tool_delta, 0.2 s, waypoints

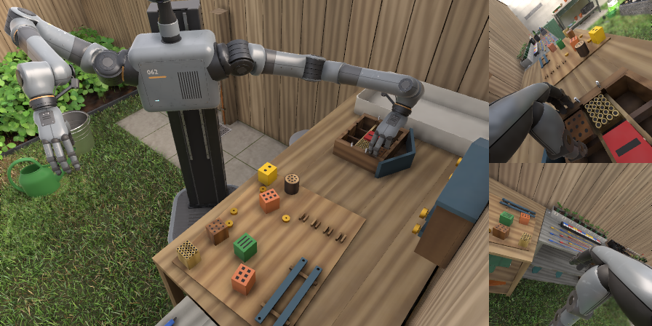R -517 623 727, 1 100 0, 37 -1 -93, 96, tips 17 -13 122, 29 106 123, 6 107 125, -18 107 121. L 451 856 974, -1 100 2, 68 -1 73, 65, tips 17 -6 124, 27 -87 125, 6 -87 125, -13 -40 64. Base. Camera 946, -4 68 73, 100 5 0

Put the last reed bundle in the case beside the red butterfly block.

R500500500t500500500 L500500498t500500500i500500500m500500500r500500502 B500500500
